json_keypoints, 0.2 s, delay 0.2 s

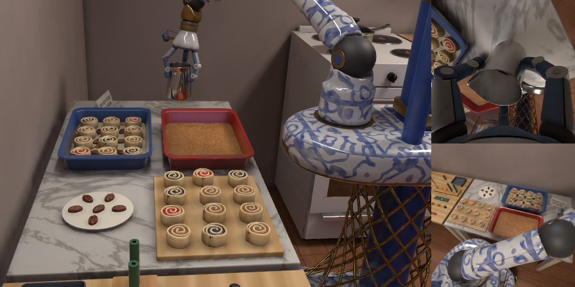R 476 -402 136, 17 19 -97, -94 -28 -22, 72, tips 0 -45 146, 39 23 146, -35 21 146. Base. Camera 605 1214 631, -14 -90 -41, -99 14 5
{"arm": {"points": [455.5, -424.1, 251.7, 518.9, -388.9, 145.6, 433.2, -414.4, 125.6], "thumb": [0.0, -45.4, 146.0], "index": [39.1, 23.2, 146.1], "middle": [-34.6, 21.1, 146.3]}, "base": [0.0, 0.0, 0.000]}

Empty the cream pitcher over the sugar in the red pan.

{"arm": {"points": [454.4, -383.7, 284.0, 494.2, -353.9, 168.2, 427.6, -391.4, 161.1], "thumb": [0.0, -18.6, 138.3], "index": [5.2, 3.0, 132.5], "middle": [-1.3, 0.6, 130.7]}, "base": [0.1, -0.1, 0.000]}
